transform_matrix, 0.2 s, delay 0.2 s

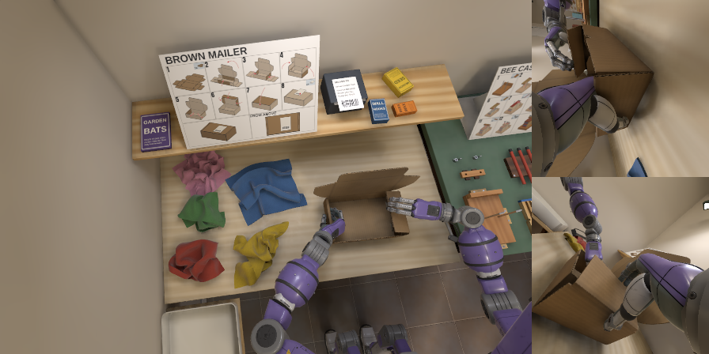R 569 -75 105, 40 57 -72, 7 76 64, 76, tips 14 -7 124, 21 84 126, 4 83 125, -13 84 122. L 589 155 28, 75 6 -66, -3 100 5, 5, tips 17 -38 123, 20 -58 125, 4 -58 124, -13 -58 121. Base. Camera 376 407 1216, 32 -3 -95, -13 -99 -1
right matrix: -0.914 0.071 0.399 0.569 0.308 0.762 0.570 -0.075 -0.263 0.644 -0.718 0.105; gripper: 0.076; thumb: 0.014 -0.007 0.124; index: 0.021 0.084 0.126; middle: 0.004 0.083 0.125; ring: -0.013 0.084 0.122
left matrix: -0.657 -0.033 0.753 0.589 0.017 0.998 0.058 0.155 -0.754 0.051 -0.655 0.028; gripper: 0.005; thumb: 0.017 -0.038 0.123; index: 0.020 -0.058 0.125; middle: 0.004 -0.058 0.124; ring: -0.013 -0.058 0.121
base: 0.000 0.000 0.000

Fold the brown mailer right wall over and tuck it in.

right matrix: -0.914 0.071 0.400 0.570 0.310 0.756 0.576 -0.079 -0.261 0.651 -0.713 0.101; gripper: 0.022; thumb: 0.017 0.037 0.124; index: 0.020 0.064 0.124; middle: 0.004 0.077 0.124; ring: -0.013 0.085 0.122
left matrix: -0.644 -0.032 0.764 0.590 0.020 0.998 0.059 0.157 -0.765 0.053 -0.642 0.020; gripper: 0.000; thumb: 0.017 -0.052 0.118; index: 0.020 -0.050 0.122; middle: 0.005 -0.056 0.123; ring: -0.012 -0.057 0.120
